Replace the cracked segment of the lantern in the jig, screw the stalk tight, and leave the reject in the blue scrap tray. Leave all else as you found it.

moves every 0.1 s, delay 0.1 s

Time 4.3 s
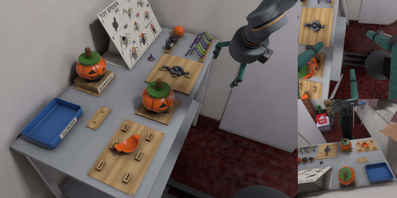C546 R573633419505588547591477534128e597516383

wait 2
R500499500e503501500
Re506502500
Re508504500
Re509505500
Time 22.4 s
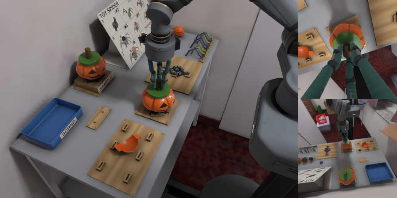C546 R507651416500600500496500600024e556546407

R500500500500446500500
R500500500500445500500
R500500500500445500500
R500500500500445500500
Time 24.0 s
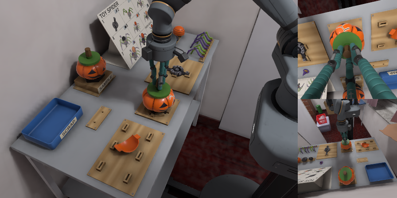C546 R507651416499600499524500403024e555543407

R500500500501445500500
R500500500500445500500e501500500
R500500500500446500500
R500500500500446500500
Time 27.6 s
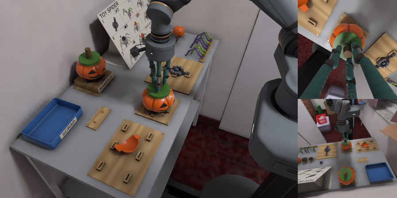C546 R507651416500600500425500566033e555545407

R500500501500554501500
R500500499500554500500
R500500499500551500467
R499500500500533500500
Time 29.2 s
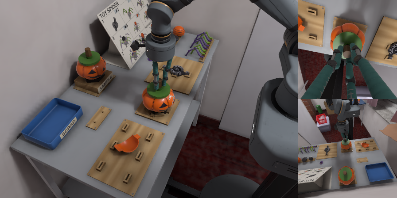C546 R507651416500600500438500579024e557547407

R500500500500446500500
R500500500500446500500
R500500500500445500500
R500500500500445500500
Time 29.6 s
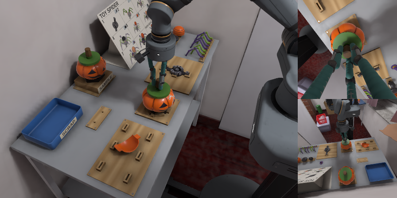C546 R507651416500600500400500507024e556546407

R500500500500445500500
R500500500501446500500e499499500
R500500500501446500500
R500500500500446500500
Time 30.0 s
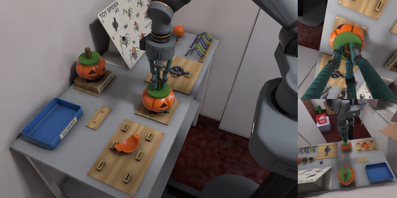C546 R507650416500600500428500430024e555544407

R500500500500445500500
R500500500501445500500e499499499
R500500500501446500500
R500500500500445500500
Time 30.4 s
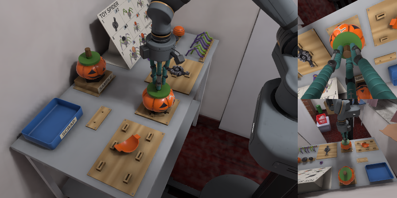C546 R507650416500600500504500400024e555543407

R500500500500445500500
R500500500500446500500
R500500500501446500500e501501499
R500500500500445500500
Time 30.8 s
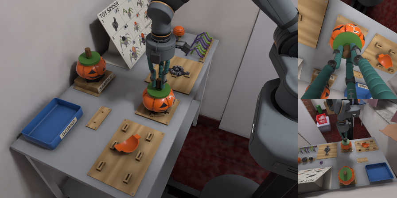C546 R507650416500600500577500436024e554542407

R500500500500445500500
R500500500500445500500
R500500500500446500500
R500500500500446500500
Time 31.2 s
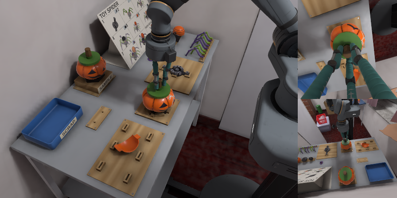C546 R507650416500600500599500514024e554542407

R500500500500445500500
R500500500500449500510
R500500500500467500509
R500500500500489500500
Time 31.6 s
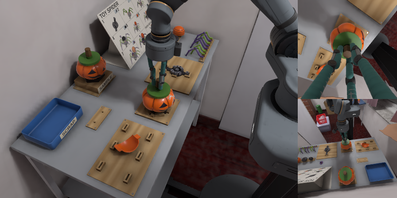C546 R507650416500600500561500579027e553541407

R500499500500519500500e504503500
R500499500500543500500
R501500500500553500500
R500501500500555500500
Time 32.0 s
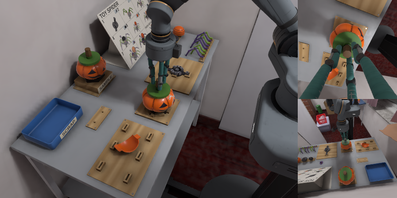C546 R507650416500600500586500551033e553542407

R499500500500555500500
R500500500500555500500
R500500500500554501500e504503500
R500500500500554500500
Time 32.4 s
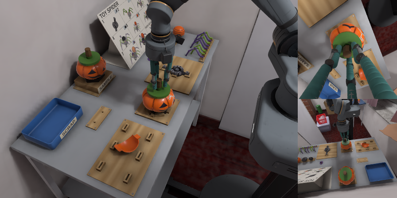C546 R507650416500600500595500470033e553542407

R500500500500554500500
R500500500500555500500
R500500500500555500500
R500500500500554501500e503503500
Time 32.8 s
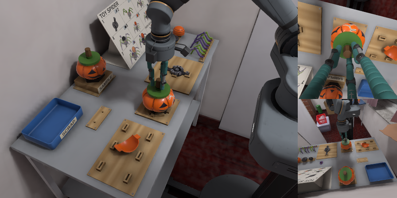C546 R507650416500600500541500409033e554543407

R500500499500554501500
R501500500500551500467
R500500500500534500500
R499500500500511500500
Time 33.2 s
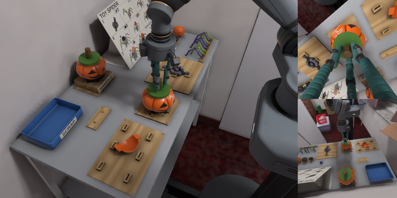C546 R507650416500600500466500406029e555544407

R500500500500481500500
R500500500500456500500e501500500
R500500500500446500500
R500500500500445500500
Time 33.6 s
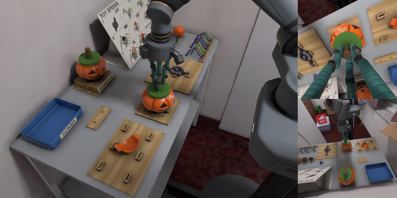C546 R507650416500600500504500400025e555543407

R500500500500446500500
R500500500500446500500
R500500500500445499500
R500500500500445499500e500500500
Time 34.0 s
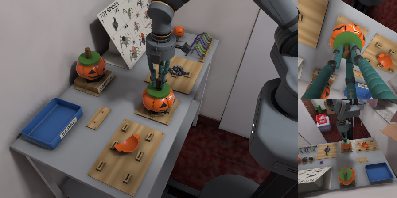C546 R507650416500600500577500436024e554542407

R500500500500446500500
R501500500500446500500
R500500500500445499500
R500500500500445499500
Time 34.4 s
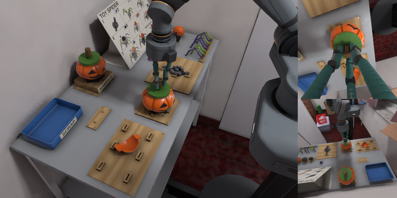C546 R507650416500600500599500514024e554542407

R500500500500446500500e501500500
R500499500500449500500
R501497500500468500500
R500495500
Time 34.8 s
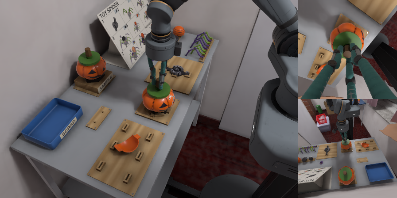C546 R507650416500600500561500579024e553541408

R500496500
hold
hold
hold
R500495500
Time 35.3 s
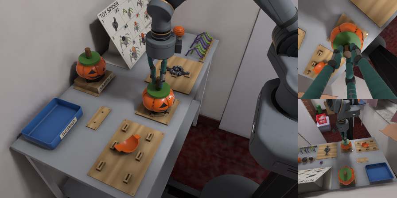C546 R507649416500600500559500581024e554540407

R498489500501500501500
R491483500501501503500
R481480500502503505500
R464486501503505510500
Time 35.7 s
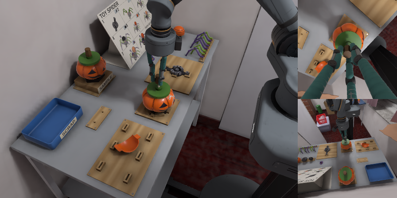C546 R505644416498600501559501581024e555538407

R450496501505507514500
R445503500505508515500
R446507500504509514500e483518494
R456521500502509509500
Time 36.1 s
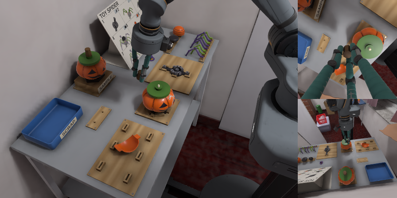C546 R486641417481598508566507575024e551540404

R469537500499510502500
R483549500496509495500
R495553500494508490500
R501553500494507488500
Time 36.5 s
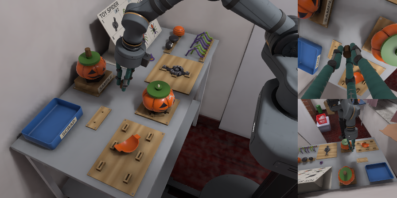C546 R472655417480598509576509564024e536553404

R503551500494507489500
R502542499495505492500
R501530499497503495500
R501517500499502497500
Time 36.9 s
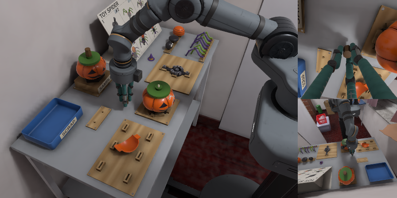C546 R472677416498600501583501556024e522569407

R501510500
hold
hold
R500501500
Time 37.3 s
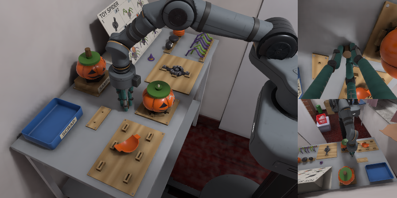C546 R472682416500600500584499555024e519574408

hold
R500500500500500500515
hold
hold
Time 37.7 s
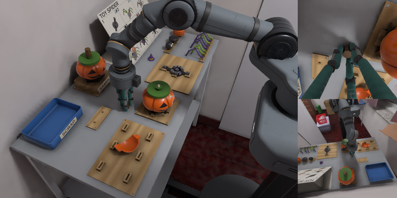C546 R472682416500600500584500555026e519574407

hold
hold
hold
hold
R500495500
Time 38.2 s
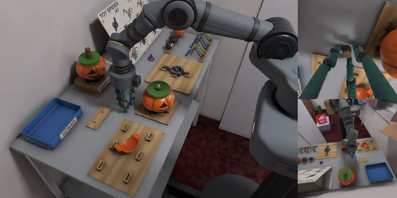C546 R472682416500600500584500555040e519574408

R500487500
R500475500500500502500
R499464500501501504500e518477499
R499457501503502508500e528468496
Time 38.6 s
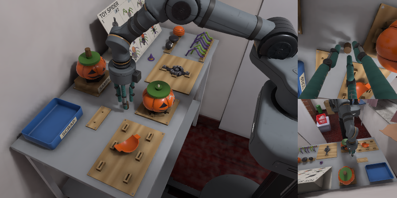C546 R472674416498600501584501554040e521569407

R499454501505503513500
R499453500506504515500
R503452500505504513500
R517460500502504507500
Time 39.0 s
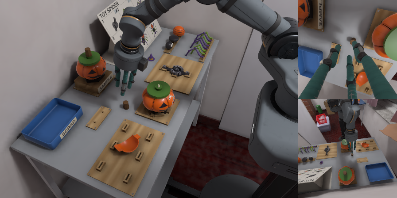C546 R472654417478597509585514551040e536554405

R530469500500505501503
R542483501497506494500
R549495500494506488500
R551501500492505485500
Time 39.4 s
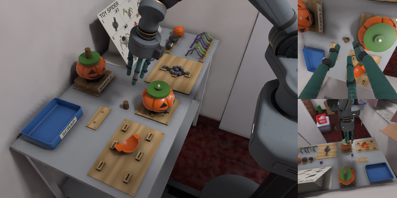C546 R487642417480597510589514543043e551541403

R548503500492504485500
R537510499494503488500
R524518499496503492500
R511521499e495512504
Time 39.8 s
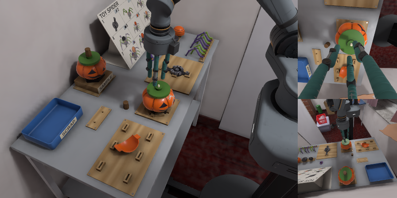C546 R505645416497600501593502538043e555538406

R504520499
R501516500
R500512500
R500507500
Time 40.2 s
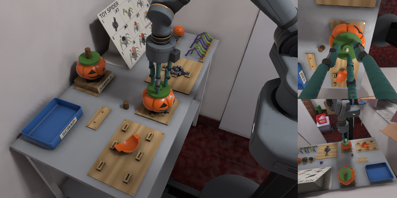C546 R507653416500600500593500537043e553543408

hold
hold
R499499500500500500460
R499500500500500500460
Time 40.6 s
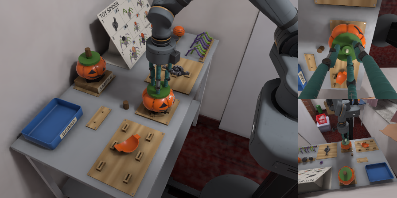C546 R507654416500600500593500537043e552544408

R500500500500500500460
R501500500500500500461
R500500500
hold
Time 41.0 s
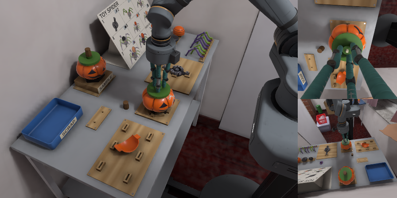C546 R507654416500600500593500537026e552544408

hold
hold
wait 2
R500499500
R500498500
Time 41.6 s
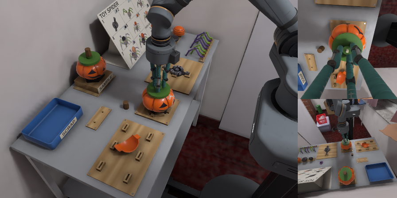C546 R507654416500600500593500537025e552544408

R500497500
R500496500500499500500
R500497500500496500500
R500499500500493499500
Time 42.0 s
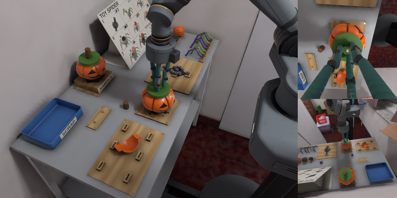C546 R507653416500600500593500537025e553543408

R500500500500491499500
R500500500500491500500
R500499500500493500500
R500499500500495500500
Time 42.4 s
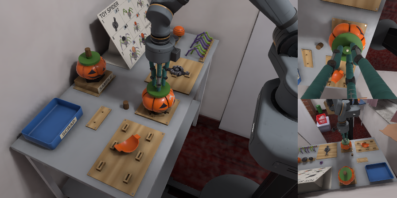C546 R507652416500600500588500548025e552543408

hold
hold
R500495500
R500491500
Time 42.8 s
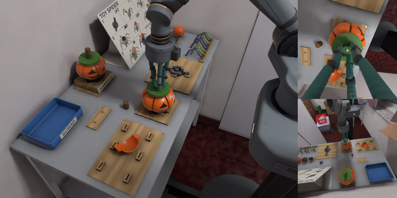C546 R507652416500600500585500552025e552543408

R500489500
R500487501
R498482502
R495479504501500502500
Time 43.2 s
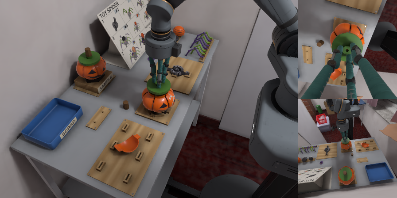C546 R507647416500600500585500552025e554540407

R482485514503501506500
R469492526506503510500
R461497533507504512500
R459500534507503512500
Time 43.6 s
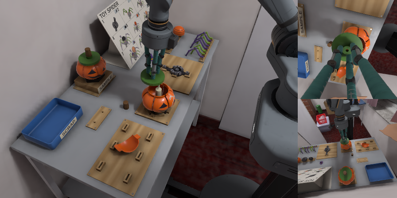C546 R499641423492600505586505550025e555538408

R460503533507503512500e490517509
R462509531506504511500
R471523525502505506500
R480537518498505499500
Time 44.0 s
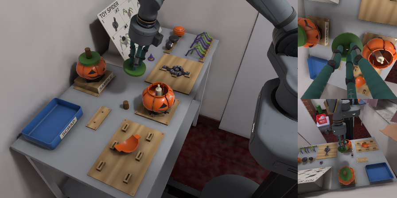C546 R482642437477596515587514546025e550545412

R489547510495504493500
R497550502493504489500
R502549499493504489500
R502546499493503490500
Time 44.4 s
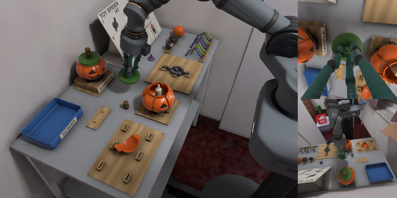C546 R477661442487599509592509539025e535560419

R502536499494502492500
R501525499497502495500
R501515500
R501509500500500500500
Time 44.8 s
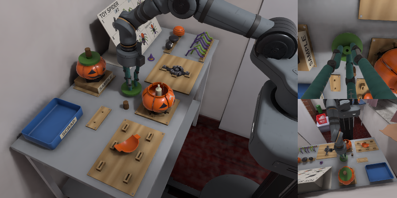C546 R477677442500600500594500535025e524574422

R500504500
hold
hold
hold
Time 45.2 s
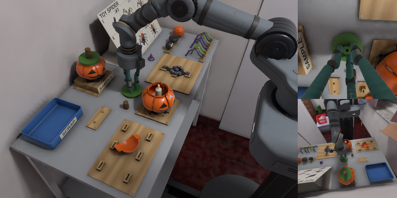C546 R477680442500600500594500535025e524575422

R500500500500500500514
hold
hold
hold
